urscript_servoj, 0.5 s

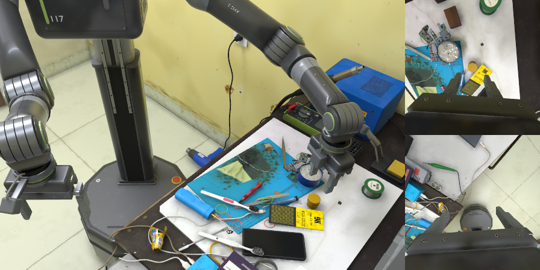R joints 53 -17 64 -6 -115 22, 599 10 220, 0 0 -100, 0 -100 0, 110. L joints 10 57 70 56 -88 -81, 430 614 110, 0 0 -100, 92 39 0, 54. Torso joints 794. Camera 1022 301 836, -72 1 -69, 1 100 0
servoj([0.9215, -0.2971, 1.1163, -0.1033, -1.9992, 0.3869]) # right
rq_move(0) # right
servoj([0.1780, 0.9862, 1.2211, 0.9699, -1.5427, -1.4148]) # left
rq_move(131) # left
set_torso([0.794])

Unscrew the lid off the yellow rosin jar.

servoj([0.9286, -0.2960, 1.1227, -0.0997, -2.0118, 0.3888]) # right
servoj([0.1746, 0.9967, 1.2348, 0.9806, -1.5497, -1.4063]) # left
set_torso([0.766])
